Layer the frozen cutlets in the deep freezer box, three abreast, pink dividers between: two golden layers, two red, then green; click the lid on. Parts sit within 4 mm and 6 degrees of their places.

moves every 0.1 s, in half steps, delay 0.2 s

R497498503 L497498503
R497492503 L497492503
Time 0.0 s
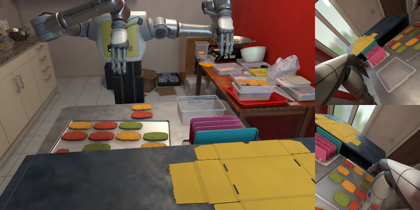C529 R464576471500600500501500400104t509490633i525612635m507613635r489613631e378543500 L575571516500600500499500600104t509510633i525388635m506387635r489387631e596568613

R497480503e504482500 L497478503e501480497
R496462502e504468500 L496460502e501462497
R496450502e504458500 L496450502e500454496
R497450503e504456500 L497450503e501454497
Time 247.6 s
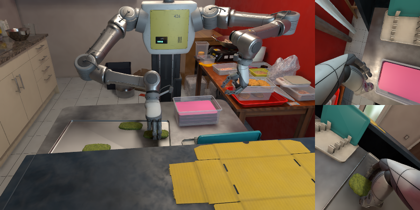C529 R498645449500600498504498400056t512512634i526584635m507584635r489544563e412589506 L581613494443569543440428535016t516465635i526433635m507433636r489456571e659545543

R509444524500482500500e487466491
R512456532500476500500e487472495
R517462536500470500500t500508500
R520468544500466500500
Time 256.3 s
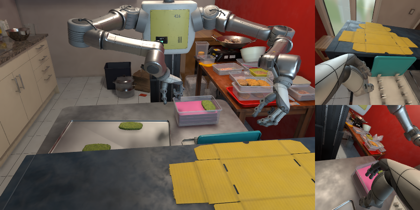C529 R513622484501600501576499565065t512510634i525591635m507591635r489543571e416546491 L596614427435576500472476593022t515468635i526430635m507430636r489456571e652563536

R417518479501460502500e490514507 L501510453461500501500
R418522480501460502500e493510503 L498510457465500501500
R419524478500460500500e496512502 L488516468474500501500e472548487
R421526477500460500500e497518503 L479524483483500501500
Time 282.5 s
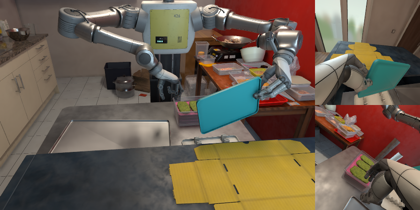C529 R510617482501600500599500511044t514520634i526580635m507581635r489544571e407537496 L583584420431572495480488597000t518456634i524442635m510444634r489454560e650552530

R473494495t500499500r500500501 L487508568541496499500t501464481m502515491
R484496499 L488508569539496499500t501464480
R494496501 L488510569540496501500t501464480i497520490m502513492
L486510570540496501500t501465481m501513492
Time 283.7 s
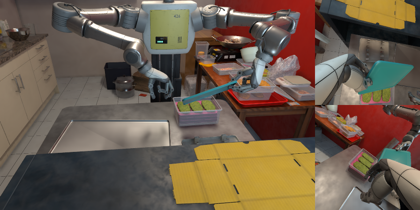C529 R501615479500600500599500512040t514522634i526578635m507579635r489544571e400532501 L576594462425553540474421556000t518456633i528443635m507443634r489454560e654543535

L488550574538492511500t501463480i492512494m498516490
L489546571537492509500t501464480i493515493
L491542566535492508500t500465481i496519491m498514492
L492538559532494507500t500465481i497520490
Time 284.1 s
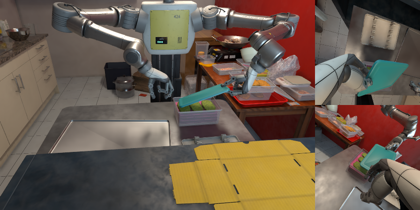C529 R501615479500600500599500512040t514522634i526578635m507579635r489544571e400532501 L574604477419535547478408531000t518456633i525442635m507444634r489454560e656547538

L493530547525496506500t500466482i498522490
L494520534517498503500t499469484i499519491m497512493
L495512522510498502500t498470485i498518492m497511494
L497506512505498502500t497476489i497512495m497510495
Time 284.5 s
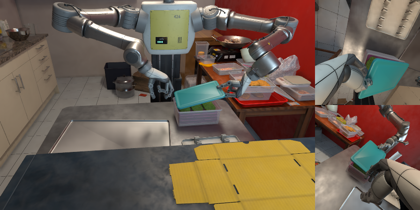C529 R501615479500600500599500512040t514522634i526578635m507579635r489544571e400532501 L572611490415519550482402507000t518455633i525442635m509444634r489454560e657552541

Lt497476489i495511495
Lt498475489i495509496m498512494
Lt497475489i496511495
Lt497475489i497513494m499510494
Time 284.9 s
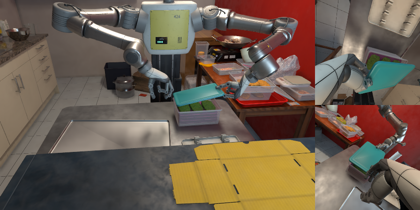C529 R501615479500600500599500512040t514522634i526578635m507579635r489544571e400532501 L572613492415516549483401503000t518456634i526443635m507443634r489454560e657553541

L497500503t497475489
L495510504507498501500t497475489
L494524505513494505500t497475489i498512495
L493532503516492506500t497475489
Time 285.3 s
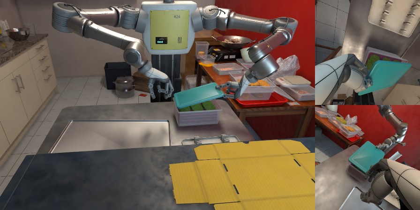C529 R501615479500600500599500512040t514522634i526578635m507579635r489544571e400532501 L572613492415516549483401503000t517456634i525443635m508444634r489454560e657553541

L495534503513494505500t498473487m498510494
L496528502507496506500t497475489i496511496m498510495
L497522503t497475489
L500512504t497475489i497511495
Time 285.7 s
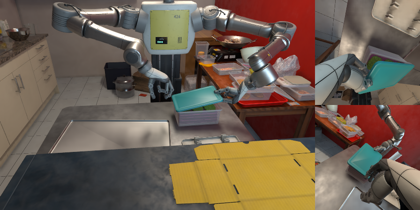C529 R501615479500600500599500512040t514522634i526578635m507579635r489544571e400532501 L571619492412509547486401493000t517456634i527443635m508443634r489454560e656558540

Lt497475489m498511494
Lt497475489
Lt497475489
Lt497481492i498508496m499509495
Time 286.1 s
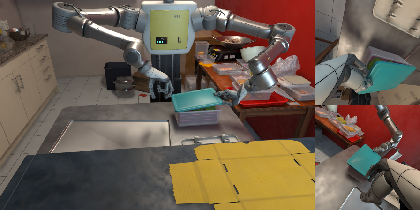C529 R501615479500600500599500512040t514522634i526578635m507579635r489544571e400532501 L571622492412507546488401492000t517456634i526443635m508443634r489454560e655560540

L498496501498500496500t499493498i499503499m500503499
L496494502496500491500t500501500i500499500m500499500
L495494504491500480500
L495494504485500472500i500499500
L494496505482500466500t500500499i500499500m500499500
L492500506481500465500t500503500i500497500m500497500
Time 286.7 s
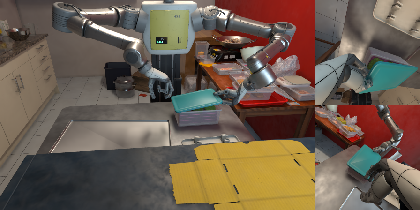C529 R501615479500600500599500512040t514522634i526578635m507579635r489544571e400532501 L571622492412514546481402495001t517458634i526442635m508441635r489454560e656558540

L492502506481500465500t499507500i500493500m500493499r500501503
L496504506483500468500m499493500r500501506e494478487
L511502506488500479500m499496500r500501506
L529500506m499499501r500501506
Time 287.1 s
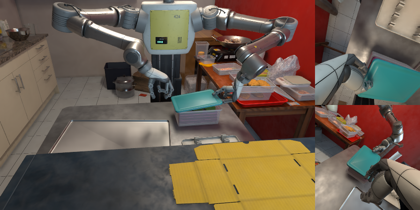C529 R501615479500600500599500512040t514522634i526578635m507579635r489544571e400532501 L570623493419541542458410508008t517461634i526438635m508437635r489454561e656552539

L543496507r500501505
L547486507r500501504
L544466509i500499501
L539450508
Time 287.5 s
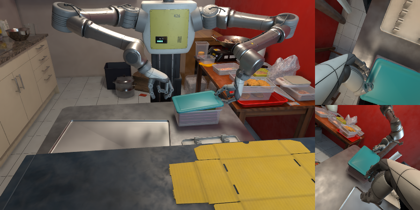C529 R501615479500600500599500512040t514522634i526578635m507579635r489544571e400532501 L575624493423550540450414512016t516465634i526434635m507433635r489456569e658548542

L529448506
L520458504
L512474503
L507486501
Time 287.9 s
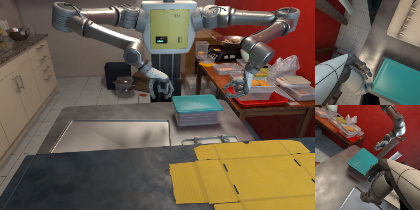C529 R501615479500600500599500512040t514522634i526578635m507579635r489544571e400532501 L584616495423550540450414512016t516465634i526433636m507433635r489456571e661542548

hold
L499496503
hold
hold
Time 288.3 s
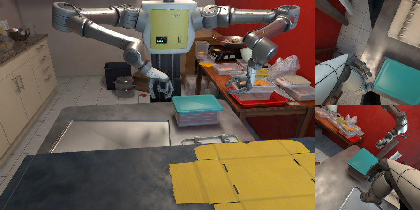C529 R501615479500600500599500512040t514522634i526578635m507579635r489544571e400532501 L586612495423550540450414512016t516465634i526433636m507433635r489456571e661539549

R517500508 L509488509t500503501i500498500m500498500
R539502513 L518476516t499506501i500495500m500494500
R561504518 L531464523t499509500i500492499m500491500
R574506523 L537460527t498510500i500490500m500490500
R587506526499500498500e564526462 L537460527t498510500i500489500m500490500
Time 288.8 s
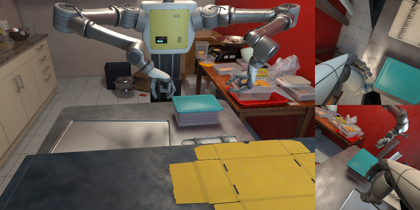C529 R504615480500600500599500512040t514522634i526578635m507579635r489544571e402532499 L587611496423550540450414512019t516467634i526432636m507432635r489456571e662537552

R592508528e575530461 L531462523t498511500i500489500m500490500
R594508527500500496500e578532464 L524470518t498510500i500491500m500491500
R594508527 L515478513
R590508527
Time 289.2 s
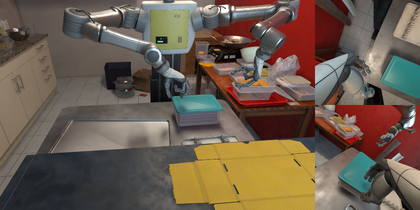C529 R523617485500600500599500512040t514522634i526578635m507579635r489544571e416537492 L595602501423550540450414512048t513481634i526417636m507417635r489456571e664531560

R582512526
R559520519
R533532514
R510530507
